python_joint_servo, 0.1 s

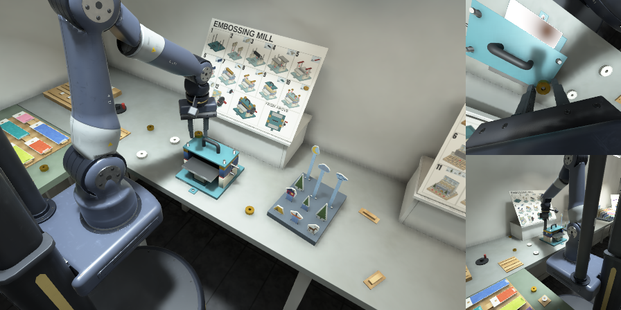R joints 9 17 107 0 56 124, 394 -53 115, 0 1 -100, -73 69 1, 35. Torso joints 454. Base. Camera -202 -535 702, 65 38 -66, 54 -84 5
arm.servo_j([0.162, 0.298, 1.875, 0.008, 0.970, 2.160])
arm.gripper.move(0.035)
torso.move(0.454)
base.move(0.000, 0.000, 0.000)

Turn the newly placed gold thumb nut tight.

arm.servo_j([0.159, 0.301, 1.873, 0.005, 0.973, 1.687])
